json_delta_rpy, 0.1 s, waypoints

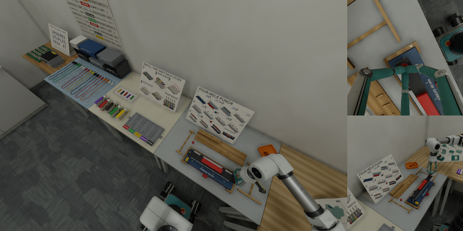R 397 -215 131, 0 0 -100, -49 87 0, 0, tips 0 -5 199, 5 2 200, -4 3 200. Base. Camera 92 29 1042, 45 29 -85, 54 -84 -1

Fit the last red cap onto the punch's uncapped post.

{"arm": {"position": {"x": 0.5, "y": 0.1, "z": 0.7}, "rotation": {"roll": 0.1, "pitch": -0.3, "yaw": 0.1}, "grip": 0.04, "thumb": {"thumb_x": 0.0, "thumb_y": 11.7, "thumb_z": -4.0}, "index": {"index_x": -15.6, "index_y": -8.4, "index_z": -7.0}, "middle": {"middle_x": 15.6, "middle_y": -9.0, "middle_z": -7.0}}, "base": {"forward": 0.2, "left": -0.4, "turn_left": 0.0}}
